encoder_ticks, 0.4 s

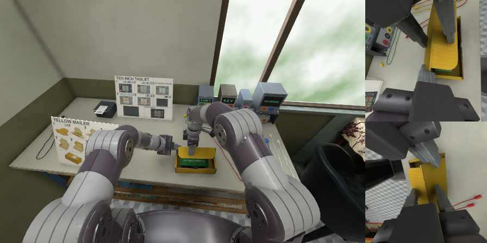R joints -24 24 39 68 6 54 -73, 446 7 156, -11 4 -99, 99 7 -11, 47. L joints 4 -7 87 66 81 39 -172, 468 78 125, 38 -59 -71, -88 0 -48, 4. Torso joints 677. Base. Camera 23 9 794, 69 7 -72, 10 -100 0
1770,2319,2486,2824,2116,2666,1217,47,2091,1973,3035,2804,2967,2489,86,4,677,0,0,2048

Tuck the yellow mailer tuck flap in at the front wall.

1771,2320,2490,2825,2115,2658,1216,47,2091,1968,3038,2805,2971,2489,82,38,677,0,0,2048
